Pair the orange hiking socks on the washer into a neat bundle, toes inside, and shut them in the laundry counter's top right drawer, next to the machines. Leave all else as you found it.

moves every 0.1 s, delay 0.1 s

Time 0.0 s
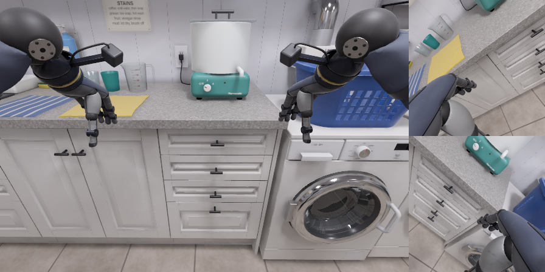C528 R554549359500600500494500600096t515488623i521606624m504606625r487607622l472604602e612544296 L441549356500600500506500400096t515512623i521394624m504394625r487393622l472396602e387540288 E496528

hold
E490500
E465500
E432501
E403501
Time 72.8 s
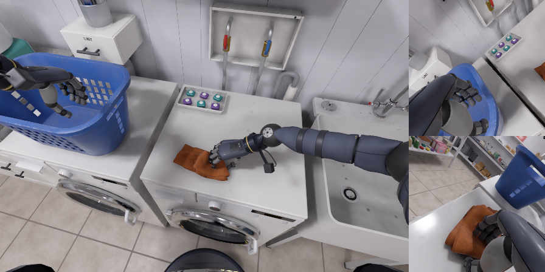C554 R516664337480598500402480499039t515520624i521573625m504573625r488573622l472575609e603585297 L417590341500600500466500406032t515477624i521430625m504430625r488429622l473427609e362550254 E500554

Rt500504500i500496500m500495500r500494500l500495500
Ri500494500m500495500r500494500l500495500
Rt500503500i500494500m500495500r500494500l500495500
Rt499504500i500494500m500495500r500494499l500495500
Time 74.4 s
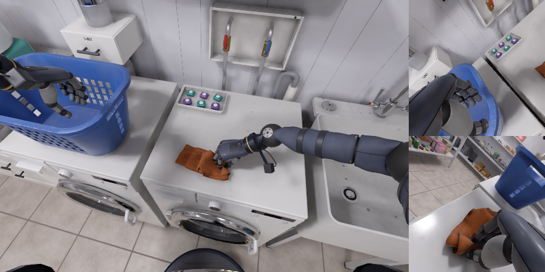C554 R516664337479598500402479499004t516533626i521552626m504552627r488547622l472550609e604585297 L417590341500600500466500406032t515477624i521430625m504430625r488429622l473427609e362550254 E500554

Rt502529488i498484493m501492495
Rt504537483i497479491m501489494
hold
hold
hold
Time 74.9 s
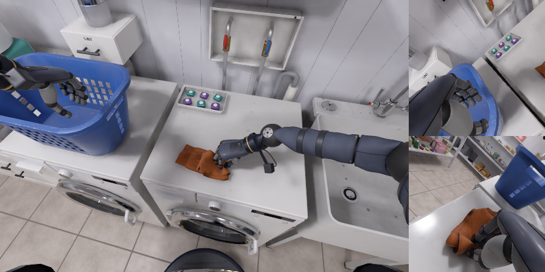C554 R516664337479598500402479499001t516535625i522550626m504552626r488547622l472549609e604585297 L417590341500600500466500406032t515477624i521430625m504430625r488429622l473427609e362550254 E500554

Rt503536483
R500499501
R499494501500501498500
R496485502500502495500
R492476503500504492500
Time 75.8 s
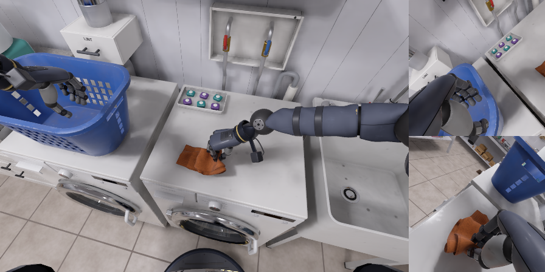C554 R510651339496600500401496510000t515536625i521552626m504551626r488547622l472549609e600568306 L417590341500600500466500406032t515477624i521430625m504430625r488429622l473427609e362550254 E500554

R477482508498514490500
R475487509498514490500
R475491509497514491500
R475495510497515491500
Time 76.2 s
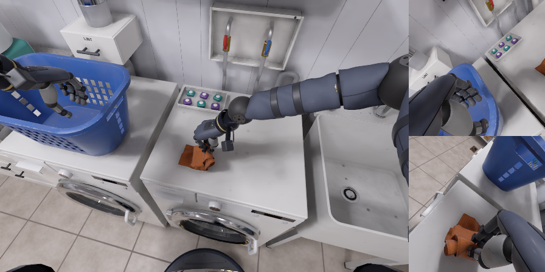C554 R501644343511599497405511528000t515536625i521552626m504551626r488547622l472549609e585551316 L417590341500600500466500406032t515477624i521430625m504430625r488429622l473427609e362550254 E500554

R476500510497515491500
R476504510496514491500e462506508
R476509509495513491500e465517505
R477514509495512491500e465525503
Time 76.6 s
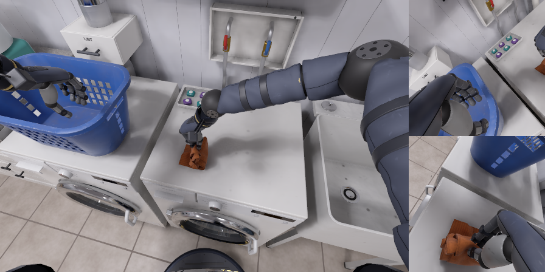C554 R491645347522597487415526546000t515536625i521552626m504551626r488547622l472549609e568550320 L417590341500600500466500406032t515477624i521430625m504430625r488429622l473427609e362550254 E500554

R480519508494511491500e463527501
R484523507494510490500e462527498
R488522505494507491500e468526495
R492517503496504494500e477523495
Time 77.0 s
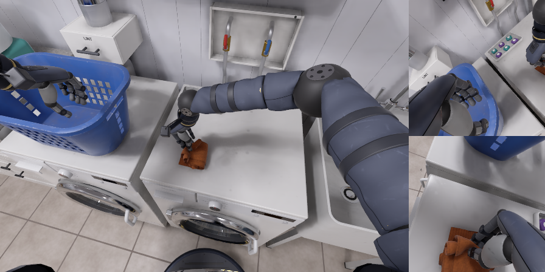C554 R484652350533591474428542556000t515536625i521552626m504551626r488547622l472549609e553560321 L417590341500600500466500406032t515477624i521430625m504430625r488429622l473427609e362550254 E500554

R496511502498502496500t504531486i498481492m501491495r500501500l500502500e485515496
Rt502516493i499495497m500501497r499510501l499507501
Rt500497498i500510499m500512499r500514500l499518501
Rt500490500i500515500r500515500l500518500
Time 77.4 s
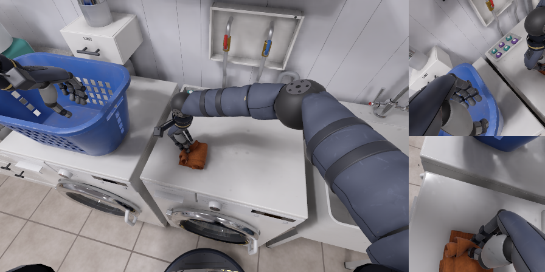C554 R482656350536588470432547556003t515537624i521554627m504556625r487555623l471556610e546567319 L417590341500600500466500406032t515477624i521430625m504430625r488429622l473427609e362550254 E500554

Rt500488500i500516498m500514500r501509499
Rm500508500r500508499l501506499
Rt500497500i500503499m500504500
Ri500499500
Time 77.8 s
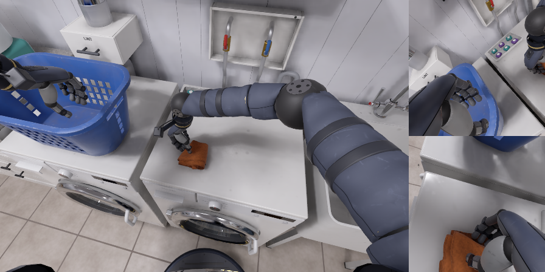C554 R482656350536588470432547556028t515525624i521569625m504568625r488567621l472570609e546567319 L417590341500600500466500406032t515477624i521430625m504430625r488429622l473427609e362550254 E500554

Rm500499500
hold
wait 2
R497498502501500502500
R493495506503500505500e505503500
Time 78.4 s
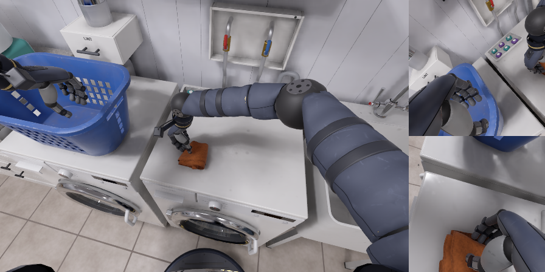C554 R482656351536589471431546556027t515526624i521567625m504567625r487568621l472570609e546567319 L417590341500600500466500406032t515477624i521430625m504430625r488429622l473427609e362550254 E500554

R490488509507500509500e514502501
R490481509510500511500
R495474505510499513500
R502472499510497513500t500495500i500505500m500505500r500505500l500505500
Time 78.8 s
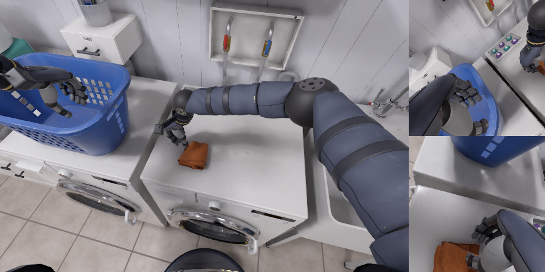C554 R478650354524595481426531560027t515526624i521567625m504567625r487568621l472570609e551566319 L417590341500600500466500406032t515477624i521430625m504430625r488429622l473427609e362550254 E500554

R513477493509494512500t500487500i500514500m500514500r500512500l500513500
R521484487507490511500t500479500i500521501m500516501r500516501l500518500
R525491484505488510500t500475500i500522500m500520501r500520501l500520497
R525494484505488509500t501477500i500522500m500527500r500526501l500519494
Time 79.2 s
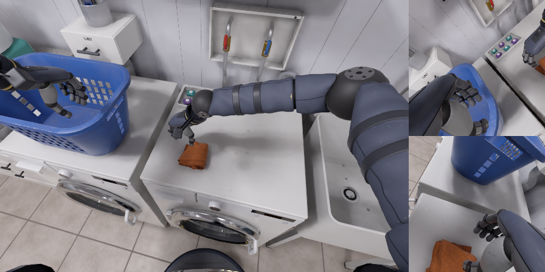C554 R484641350507600496415508552066t515506625i521588626m504585626r487585622l472589609e573561319 L417590341500600500466500406032t515477624i521430625m504430625r488429622l473427609e362550254 E500554

R520497488503490506500t500484499i500515499r500522499l501512495
R514499492502493504500t500490498i500508499l500509496
R506500496i500504499l500505497
hold
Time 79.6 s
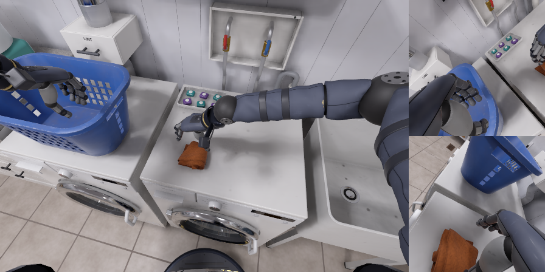C554 R490640347500600501410500543096t515489623i521601626m504606625r487607622l472603603e583561316 L417590341500600500466500406032t515477624i521430625m504430625r488429622l473427609e362550254 E500554

R500500500
Rl499502499
hold
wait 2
R501500500
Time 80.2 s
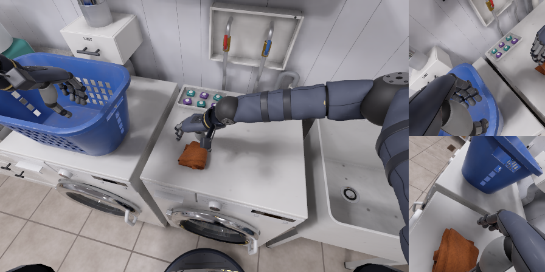C554 R490640347500600500410500543096t515488623i521604625m504606625r487607621l472604602e583561316 L417590341500600500466500406032t515477624i521430625m504430625r488429622l473427609e362550254 E500554

hold
hold
R500500500
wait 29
R500509499e497501501
R501519498499500499500e494507501
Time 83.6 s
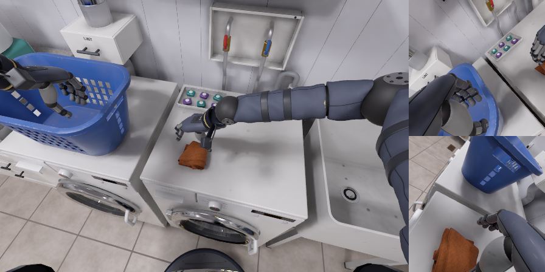C554 R490642347500600500410500543096t515488623i521604625m504606625r487607621l472604602e583561316 L417590341500600500466500406032t515477624i521430625m504430625r488429622l473427609e362550254 E500554

R501529497e495516499
R501534497e494521498
R501533498500500499500
R501528499
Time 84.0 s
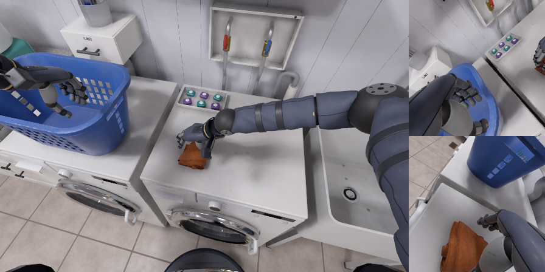C554 R491655346502600499410502543096t515488623i521604625m504606625r487607621l472604602e580569315 L417590341500600500466500406032t515477624i521430625m504430625r488429622l473427609e362550254 E500554

R500524500
R500521500
R500516500
R500511500
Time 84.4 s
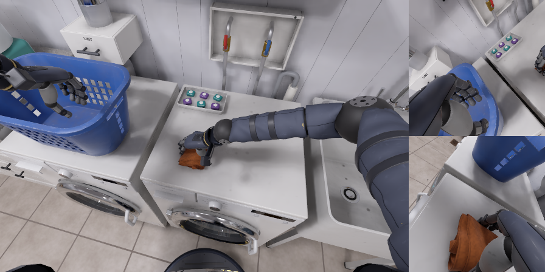C554 R491664346502600499410502543096t515488623i521604625m504606625r487607621l472604602e577575315 L417590341500600500466500406032t515477624i521430625m504430625r488429622l473427609e362550254 E500554

hold
R500502500
hold
Rt500509501i500496500m500496500r500495500l500497502
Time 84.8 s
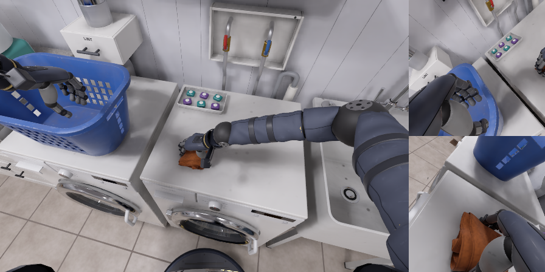C554 R491665346502600499410502543096t515488623i521605625m504606625r487607621l472604602e577576314 L417590341500600500466500406032t515477624i521430625m504430625r488429622l473427609e362550254 E500554

Rt500517501i500488500m500488500r500487500l501491505
Rt500516501i500489500m500487500r500488500
Rt500513500i500491499m500487500r500488500l501491504
Rt500514500i500490499m500488500r500488500l500491503
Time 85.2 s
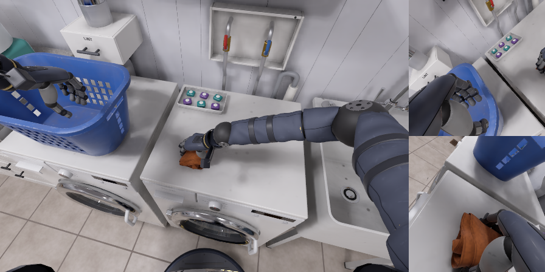C554 R491666346502600499410502543073t515505624i521592625m504593625r487593621l473595607e577576314 L417590341500600500466500406032t515477624i521430625m504430625r488429622l473427609e362550254 E500554

Rt500514500i500487500m500488500r500488500l500491502
Rt500514500i500487500m500488500r500488500l500488501
Rt500511500i500487500m500488500r500488500l500487500
Rt500509500i500488500m500488500r500488500l500488500
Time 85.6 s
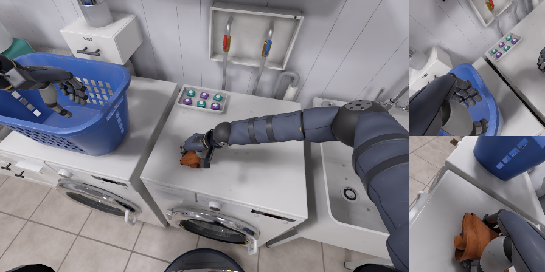C554 R491666346502600499410502543046t515519624i521579625m504580625r487580622l473582609e577576314 L417590341500600500466500406032t515477624i521430625m504430625r488429622l473427609e362550254 E500554

Rt500501500i500490500m500489500r500493500l500490500
Rt500502500i500496500m500496500r500495500l500495500
Rt500503500i500497500m500496500r500497500l500497500
hold
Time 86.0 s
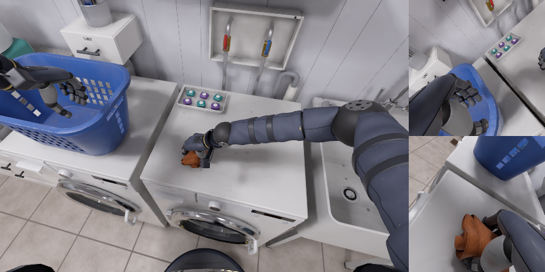C554 R491666346502600499410502543032t515523625i521569625m504569625r487569622l472571609e577576314 L417590341500600500466500406032t515477624i521430625m504430625r488429622l473427609e362550254 E500554

Rt500504499m500499500r500494500l500495500
Rt501511497i500493498m500497499r500494500l500494500
Rt501517496i500490498m500495499r500494500
Rt501516496r500497500l500497500
Ri500493499r500498500
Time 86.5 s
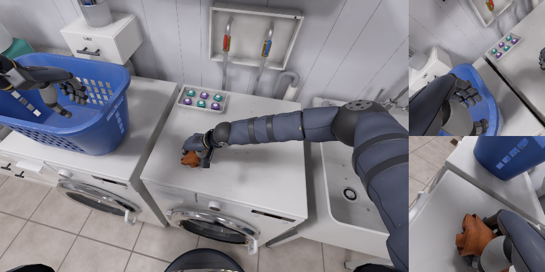C554 R491666346502600499410502543019t516531623i521564624m504566624r487563622l472565609e577576314 L417590341500600500466500406032t515477624i521430625m504430625r488429622l473427609e362550254 E500554

Rt501507499i500495499m500498500r500497500l500498500
Rt500503500i500496500l500498500
Rt500501500i500497500l500497500
Rt500501500r500497499
Rt500501500l500498500
R501499500t500501500i500498499m500499500 L501500500
R501495500t500501500 L506502498500501500500
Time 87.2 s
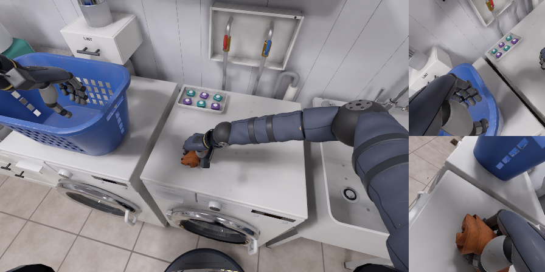C554 R491665346502600499410502543020t515529624i521564626m504564625r487560622l472561609e577576314 L417590341500600500466500406032t515477624i521430625m504430625r488429622l473427609e362550254 E500554

R500489500500501500500t500501500i500498500r500498500 L513504496500503500500
R500479500499503499500t500501500 L523508492501506500500
R500470500498504499500i500498500l501499500e506480504 L532512489502509499500
R502462499498505498500 L538517486502510499500
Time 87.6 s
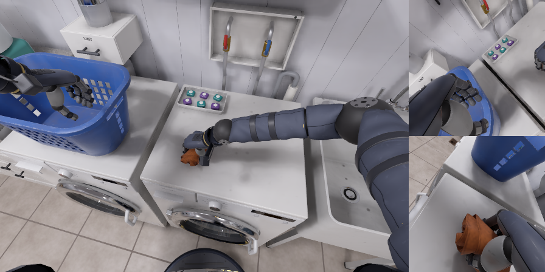C554 R491659346503600498411503545021t515528625i521564626m504564625r487559622l472561609e579571315 L424593339500600501460501408032t515477624i521430625m504430625r488429622l473427609e362551256 E500554

R504457497497506498500 L540522484503510499500
R509455494496508497500l500499500 L535528483505509498500
R515456491496509496500e515468499 L527535482506507496500
R521456486495511495500 L517543481507504495500
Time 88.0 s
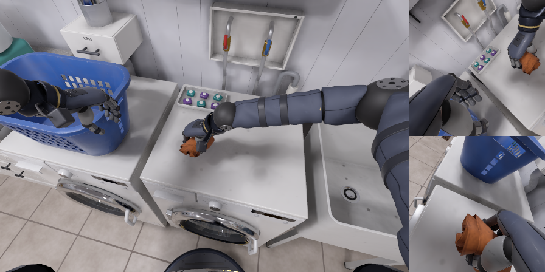C554 R493643344505600494415507553021t515528625i521564626m504564625r487558622l473560609e583563315 L438601333502600505449506414032t515477624i521430625m504430625r488429622l473427609e363553258 E500554

R525457483494513495500 L510547480509501494500
R525460482494513495500 L506545481509500494500
R524463484495511495500 L505541482509500495500
R524466485495511495500 L503536485509499495500
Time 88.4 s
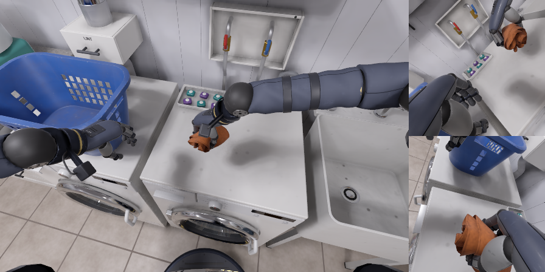C554 R504623337510598485428518567021t515528625i521563626m504563625r487558622l472559609e594547312 L444622325511598518447521418032t515477624i521430625m504430625r488429622l473427609e362558253 E500554

R522468487495510496500 L502530486509498495500
R521469487495510496500e514477489 L500527487509497496500e501515491
R521468486495510496500e513476488 L499524487510496496500e501517489
R521468486495510496500e513478487 L497523486511495495500e502518488
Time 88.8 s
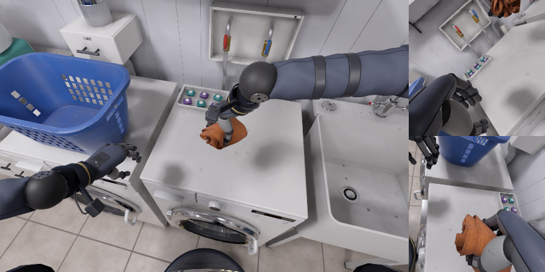C554 R514609330513596477441526576021t515528625i521563626m504563625r487558622l472559609e601538306 L445635320517594531452535420032t515477624i521430625m504430625r488429622l473427609e362564249 E500554

R522467485495511495500 L497522485512494494500e502518490
R526462484494512495500 L497523484513493493500e505522493
R527460484494512495500 L498525483514493493500e506526494
R525463484495511495500 L499523484513493494500
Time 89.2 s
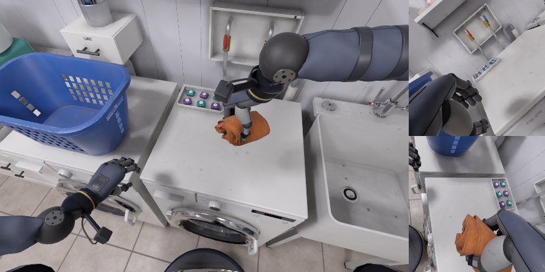C554 R524594324514594468456535583021t515528625i521563626m504563625r487558622l473559609e608529299 L444644314522585549464553424032t515477624i521430625m504430625r488429622l473427609e364573245 E500554

R521470487495510496500 L499518487511494495500
R515478491496507497500 L499512491507496496500
R509487495497504498500 L499508494504498498500
R504494498 L499504497502499499500
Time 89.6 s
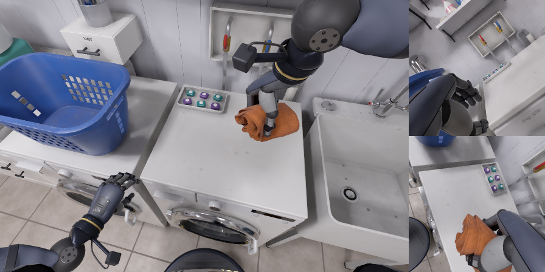C554 R531583319514591461468541585021t515528625i521563626m504563625r487558622l473559609e611525295 L443650310523576561473565429032t515477624i521430625m504430625r488429622l473427609e366580244 E500554

L500502500
hold
hold
hold
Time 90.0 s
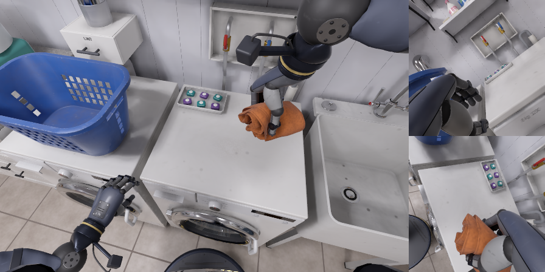C554 R532581318514591460469543585021t515528625i521563626m504563625r487558622l473559609e611525294 L443651309523574563474567430032t515477624i521430625m504430625r488429622l473427609e366581244 E500554

hold
B500500501
B500500503
B500500506
B500500508
B500500511
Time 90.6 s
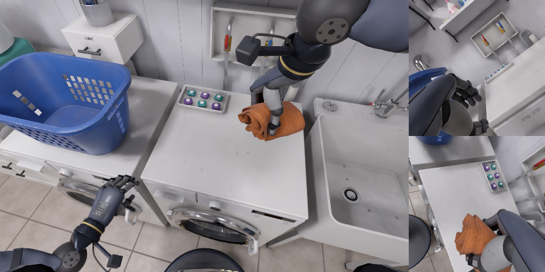C554 R532581318514591460469543585021t515528625i521563626m504563625r487558622l473559609e611525294 L443651309523574563474567430032t515477624i521430625m504430625r488429622l473427609e366581243 E500554

B500500513
B500500515
B500500516
B500500517
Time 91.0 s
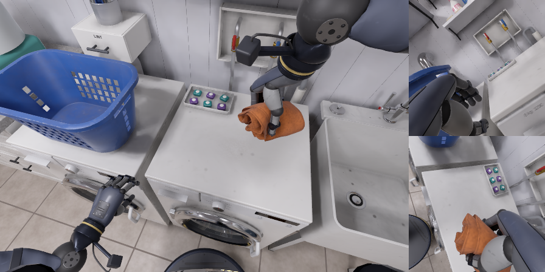C554 R532581318514591460469543585021t515528625i521563626m504563625r487558622l473559609e611525294 L443651309523574563474567430032t515477624i521430625m504430625r488429622l473427609e366581243 E500554

B500500517
B500500517
B500500516
B500500516
